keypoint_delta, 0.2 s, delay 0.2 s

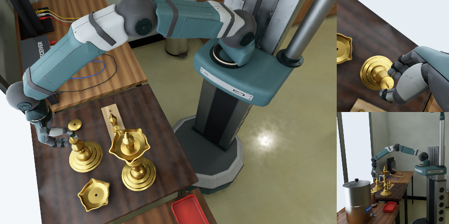R -334 691 348, 58 80 15, -77 60 -20, 34, tips 16 22 124, 22 72 125, 4 71 125. Base. Camera 855, 1 83 56, 100 -1 0

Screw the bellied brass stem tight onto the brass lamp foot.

R548500447388503623442498571t500500500i500500500m500500500 B500500500
